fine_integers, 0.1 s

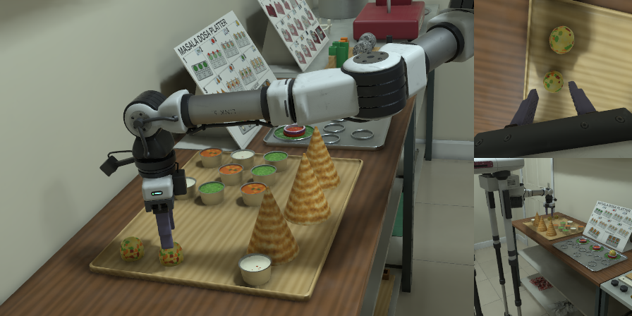R 747 394 65, -1 1 -100, 38 -92 -1, 54. Base. Camera 267 1252 631, 33 -85 -41, -94 -32 -10
74658,39375,6452,-30755,-6091,63,5437,0,0,0

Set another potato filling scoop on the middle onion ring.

74704,39377,5440,-30748,-6097,52,5037,-12,12,0
